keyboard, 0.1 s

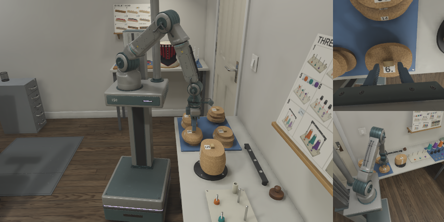R 140 648 1190, 0 100 0, 1 0 -100, 44. Base. Camera 740, -1 42 91, 100 2 0

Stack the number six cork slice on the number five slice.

> f2
